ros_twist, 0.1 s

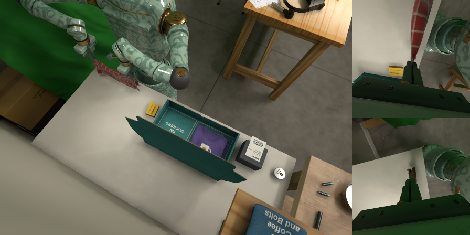R 339 -146 955, -1 -1 -100, -100 2 1, 2. L 340 114 956, 0 0 -100, -100 0 0, 2. Base. Camera 792 599 1864, -36 -17 -92, -46 89 2

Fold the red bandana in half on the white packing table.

right_twist: {linear: {x: 0.006, y: 0.000, z: -0.002}, angular: {x: 0.00, y: 0.00, z: 0.00}}
right_gripper: {position: 0.000}
left_twist: {linear: {x: 0.006, y: 0.000, z: -0.002}, angular: {x: 0.00, y: 0.00, z: 0.00}}
left_gripper: {position: 0.000}
cmd_vel: {linear: {x: -0.099, y: 0.000}, angular: {z: 0.00}}
